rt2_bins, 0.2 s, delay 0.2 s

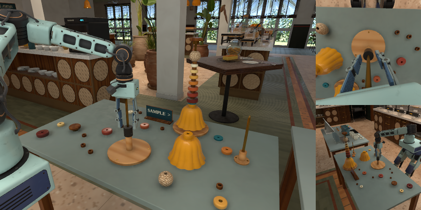R 481 -30 145, -1 0 -100, -28 96 0, 52. Base. Camera -106 -493 524, 81 44 -38, 48 -88 0

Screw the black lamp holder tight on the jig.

0 127 128 128 126 128 211 160 128 128 128
